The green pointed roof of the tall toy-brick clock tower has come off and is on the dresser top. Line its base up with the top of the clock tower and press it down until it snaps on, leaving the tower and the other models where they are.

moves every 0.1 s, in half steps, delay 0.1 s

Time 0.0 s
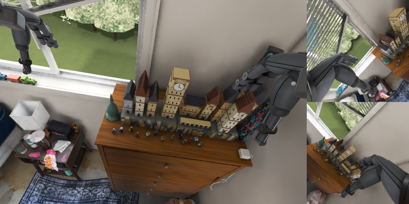C549 R543539285500600500511500599080t513490603i518589604m503590605r489590602e527521191 L446554324500600501491501400080t513510603i518411604m503411605r489410602e401519235

R500502500 L500502500
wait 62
L500512503501498496500t500497501i500501501m500501500r500502500
L499524507500498490500t500489503i500506502m500503501r500504500
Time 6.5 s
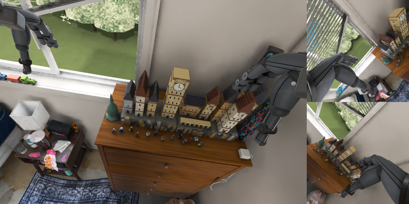C549 R543539285500600500511500599080t513490603i518589604m503590605r489590602e527521191 L446554324500600501491501400080t513510603i518411604m503411605r489410602e401519235

L499540514501496483500t500494502i500503501m500502500
L499554523502494476500t500481503i500510502m500507500r500504500
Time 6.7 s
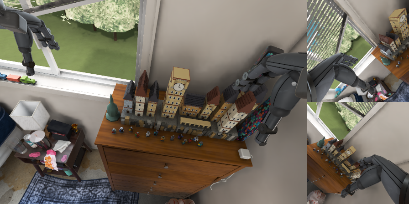C549 R543539285500600500511500599080t513490603i518589604m503590605r489590602e527521191 L446556325504600501492501400080t513507604i518414605m503412605r489412602e400519235

L500568531503494468500t500501500i500501500m500500499
L500580534502492466500t500491501i500504501m500502500r500504500
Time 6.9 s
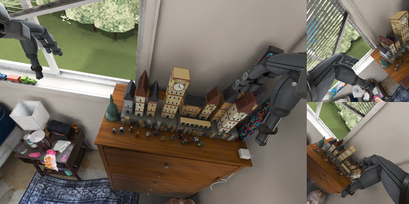C549 R543539285500600500511500599080t513490603i518589604m503590605r489590602e527521191 L446562327512599502494502400072t513500606i518418606m503414606r489414602e400519235

L500586534504492464500t500507498i500494498m500503500
L500584534505492463500t500504498i500496498m500505500r500504500
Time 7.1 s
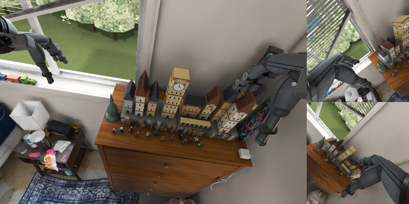C549 R543539285500600500511500599080t513490603i518589604m503590605r489590602e527521191 L447570331525597503497504400067t513498606i518422607m503415605r490416602e399520236

L500580534504492464500t500505498i500496498m500504500
L502576533504492467500t500500499i500499498m500504500r500503500
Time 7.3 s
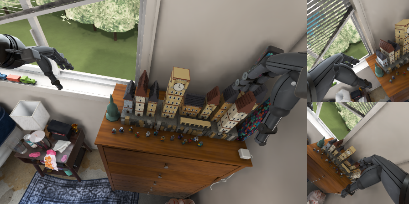C549 R543539285500600500511500599080t513490603i518589604m503590605r489590602e527521191 L447579335538592505500506400068t513500605i517421607m503418605r490418602e399520239

L501564527503494471500t500496500i500497499m500502500
L499552520502494478500t500499500i500494498
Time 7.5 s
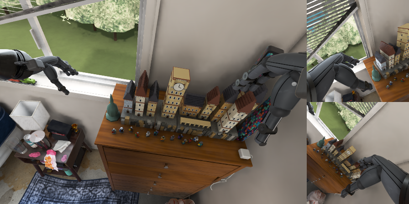C549 R543539285500600500511500599080t513490603i518589604m503590605r489590602e527521191 L448587339549587508504507400068t513501605i517420607m503420605r490420602e399522244

L499546517502494481500t500499500i500501499m500501500r500501500
L500546516502496481500t500498500m500503500r500503500
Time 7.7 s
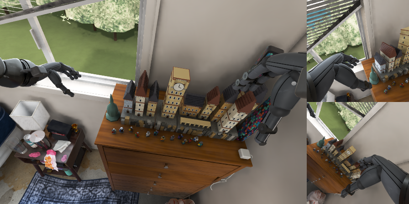C549 R543539285500600500511500599080t513490603i518589604m503590605r489590602e527521191 L448593341556582509507507400066t513499605i517418606m503421605r490421602e396524249

L498554522502496476500t500498500
L500564528503494471500i500504500
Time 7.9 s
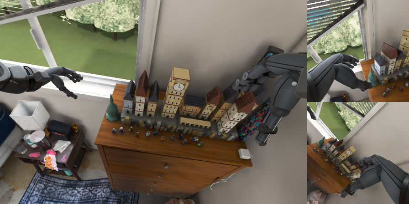C549 R543539285500600500511500599080t513490603i518589604m503590605r489590602e527521191 L449598343561578511509507401064t513498605i517420605m503422605r490422602e390529254

L499572533504492467500t500488500i500507501m500503500r500502500
L500578534504492464500t500498500i500503500r500502500
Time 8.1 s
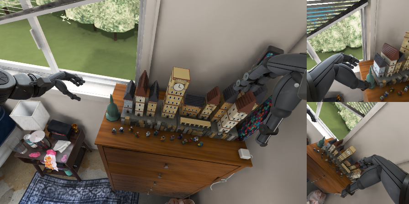C549 R543539285500600501511499599080t513490603i518589604m503590605r489590602e527521190 L449602345567573512511507401062t513497605i517421605m503424605r490424602e380539261

L500582534505492463500t500490500i500505500m500504500
L503584534503492461500t500504500i500500499m500501500
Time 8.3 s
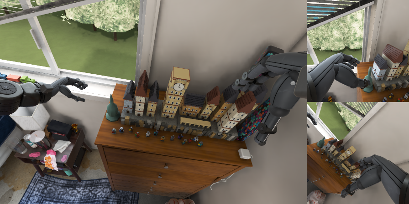C549 R543539286500600500510500599080t513490603i518589604m503590605r489590602e527521191 L449612350577562516516506401053t513491605i517426606m504426605r490425602e369555268

L502584535503490461500
L504586537505490463500i500499500
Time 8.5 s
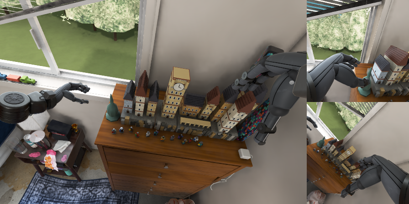C549 R543539285500600500510500599080t513490603i518589604m503590605r489590602e527521191 L449621354585550519519505402050t513490605i517427605m504427605r490426602e362575272

L503584534504492464500
L504574527503494468500
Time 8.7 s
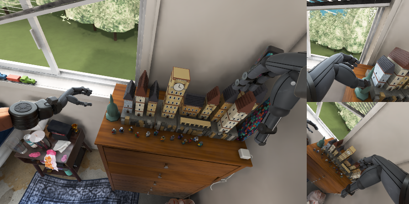C549 R543539285500600500511500599080t513490603i518589604m503590605r489590602e527521191 L450630358590537523524503403055t513494605i517426605m504427605r490426602e359597273

L503558521503494474500
L503540515501496483500
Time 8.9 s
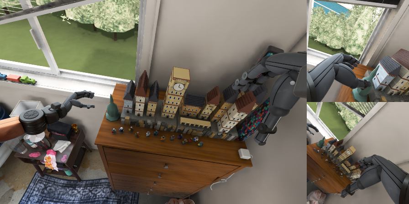C549 R543539285500600500511500599080t513490603i518589604m503590605r489590602e527521191 L450638361593526525526501403055t513495605i517426605m504427605r490426602e361615272

L502524507500498490500
L502510501
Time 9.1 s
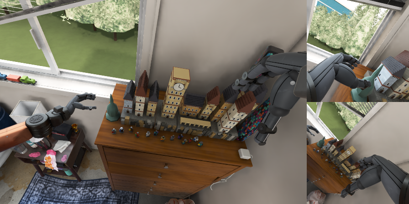C549 R543539285500600500511500599080t513490603i518589604m503590605r489590602e527521191 L451642363594519527528500404055t513495605i517426605m504427605r490426602e364625270

hold
L500502500
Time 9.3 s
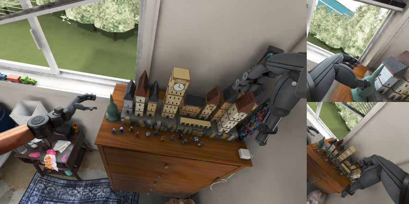C549 R543539285500600500511500599080t513490603i518589604m503590605r489590602e527521191 L451643364595517527528500404055t513495605i517426605m504427605r490426602e364628270

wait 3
L500504500
hold
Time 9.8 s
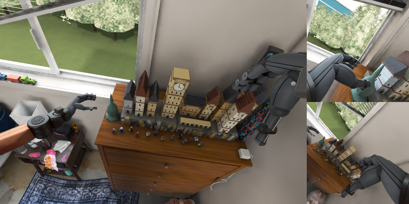C549 R543539285500600500511500599080t513490603i518589604m503590605r489590602e527521191 L451643364595517527528500404055t513495605i517426605m504427605r490426602e364628270

hold
L501502498
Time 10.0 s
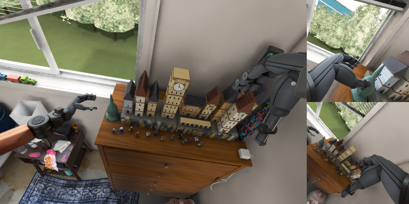C549 R543539285500600500511500599080t513490603i518589604m503590605r489590602e527521191 L451643364595517527528500404055t513495605i517426605m504427605r490426602e364628270

hold
hold
L500502500
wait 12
L504508501
L510514503
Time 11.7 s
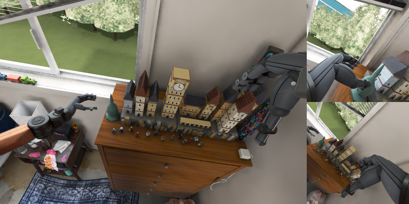C549 R543539285500600500511500599080t513490603i518589604m503590605r489590602e527521191 L451644364595517527528500404055t513495605i517426605m504427605r490426602e365628270

L519522505
L531530507500498500500
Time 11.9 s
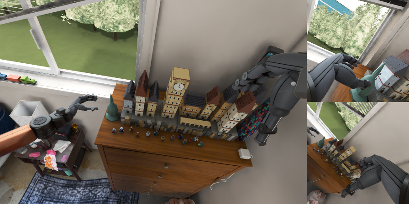C549 R543539285500600500511500599080t513490603i518589604m503590605r489590602e527521191 L453645364595517527528500404055t513495605i517426605m504427605r490426602e366629270

L542532512
L553530515
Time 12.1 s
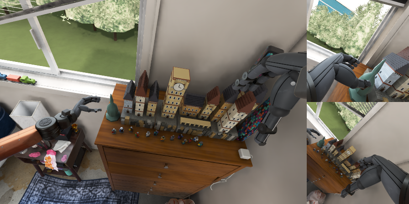C549 R543539285500600500511500599080t513490603i518589604m503590605r489590602e527521191 L456649365594517528529500404055t513495605i517426605m504427605r490426602e368632271

L550522515
L544512513
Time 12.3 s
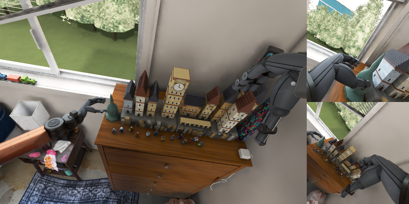C549 R543539285500600500511500599080t513490603i518589604m503590605r489590602e527521191 L462651367594517528528500404055t513495605i517426605m504427605r490426602e373636273

L532506508
L519504505502498501500
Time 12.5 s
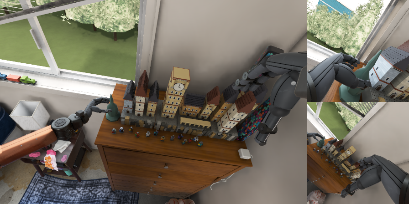C549 R543539285500600500511500599080t513490603i518589604m503590605r489590602e527521191 L467652368594517528528500404055t513495605i517426605m504427605r490426602e377637276

hold
L503502500
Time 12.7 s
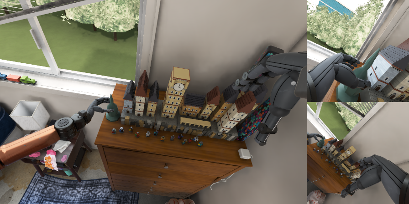C549 R543539285500600500511500599080t513490603i518589604m503590605r489590602e527521191 L468652369594518529529500404055t513495605i517426605m504427605r490426602e379638277

hold
hold
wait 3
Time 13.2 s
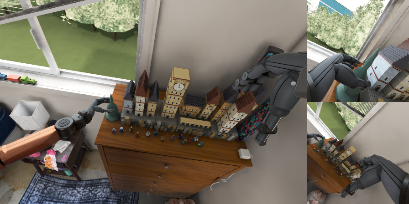C549 R543539285500600500511500599080t513490603i518589604m503590605r489590602e527521191 L469652369594518529529500404055t513495605i517426605m504427605r490426602e379638277

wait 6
Li500501500m500501500r500501500
Lt500497500i500504500m500505500r500505500
hold
Lt500497500i500505500m500505500r500505500
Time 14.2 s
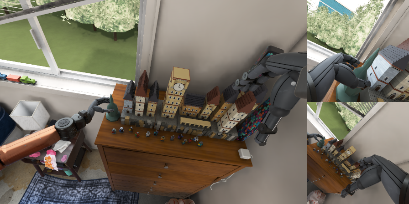C549 R543539285500600500511500599080t513490603i518589604m503590605r489590602e527521191 L469652369594518529529500404052t513494605i517429605m504429605r490428602e379638277

Lt500497500i500505500m500505500r500505500
Lt500497500i500505500m500505500r500505500
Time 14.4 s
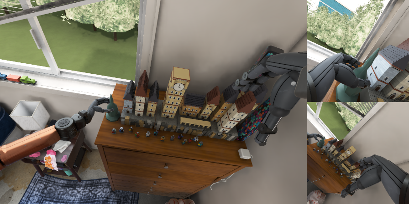C549 R543539285500600500511500599080t513490603i518589604m503590605r489590602e527521191 L469652369594518529529500404048t513492605i517431605m504432605r490431602e379638277

Lt500497500i500505500m500505500r500505500
Lt500496500i500505500m500505500r500505500
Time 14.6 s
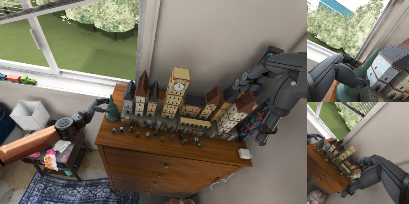C549 R543539285500600500511500599080t513490603i518589604m503590605r489590602e527521191 L469652369594518529529500404043t513490605i517435605m504436605r490434602e379638277

Lt500496500i500505500m500505500r500505500
Lt500496500i500505500m500505500r500505500
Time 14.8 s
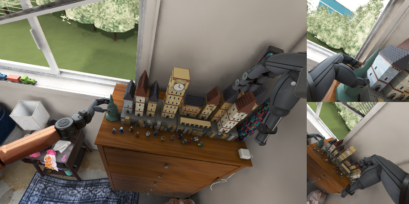C549 R543539285500600500511500599080t513490603i518589604m503590605r489590602e527521191 L469652369594518529529500404037t513488605i517438605m504439605r490437602e379638277

Lt500499500i500505500m500505500r500501500
Li500506500m500501500r500499500
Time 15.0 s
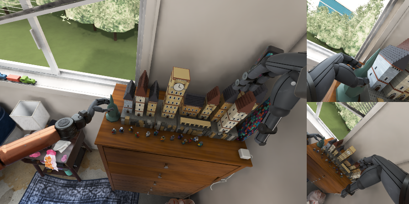C549 R543539285500600500511500599080t513490603i518589604m503590605r489590602e527521191 L469652369594518529529500404035t513488605i517440605m504440605r490439602e379638277

Li500506500m500499500
Lt500499500i500506500
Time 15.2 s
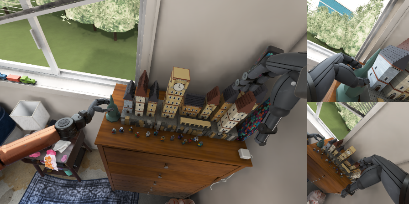C549 R543539285500600500511500599080t513490603i518589604m503590605r489590602e527521191 L468652369594518529529501404033t513488605i517443606m504442606r490439602e379638277

Lt500493499i500503499m500503499r500501500
Lt500485498i500505498m500505499
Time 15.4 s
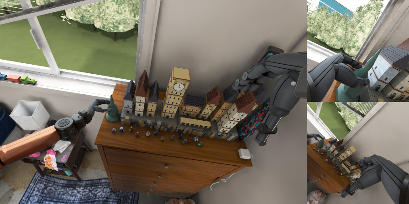C549 R543539285500600500511500599080t513490603i518589604m503590605r489590602e527521191 L469652369594518529529500404033t513489605i517445606m504441606r490438602e379638277

Lt501479496i500508497m500506498r500503499
Li500510497
Lt501481496i500511497m500507498
Lr500502500
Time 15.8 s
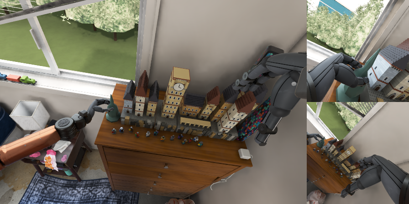C549 R543539285500600500511500599080t513490603i518589604m503590605r489590602e527521191 L469652368594518529529501404030t513486605i518445606m503442605r490439602e379638277

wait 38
L500494500t500481496i499511496r501503499
L498482499
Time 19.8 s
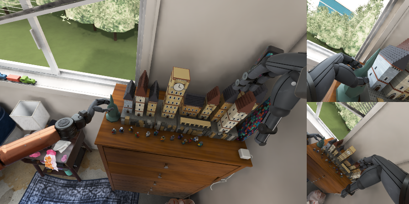C549 R543539285500600500511500599080t513490603i518589604m503590605r489590602e527521191 L468652369594518529529500404030t513486605i518445606m503442605r490439602e379638277

L498466499
L497450497i499511497r500501500
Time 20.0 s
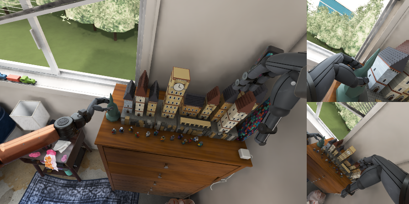C549 R543539285500600500511500599080t513490603i518589604m503590605r489590602e527521191 L468650368594518529529500404030t513486605i518445605m503442605r490440602e378636278

L495432496
L494418498
